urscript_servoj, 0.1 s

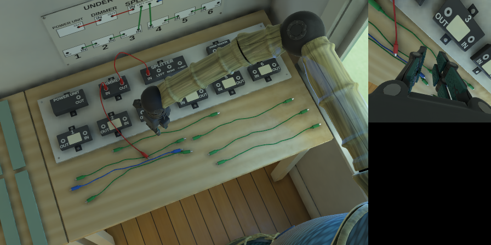R joints 98 11 54 90 99 55 59, 734 75 95, 1 0 -100, 25 -97 0, 24. Torso joints 778. Camera 224 287 1571, 30 -19 -94, -53 -85 0
servoj([1.7062, 0.2002, 0.9350, 1.5741, 1.7230, 0.9656, 1.0307])
rq_move(200)
set_torso([0.778])

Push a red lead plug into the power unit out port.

servoj([1.7037, 0.1906, 0.9375, 1.5684, 1.7264, 0.9685, 1.0347])
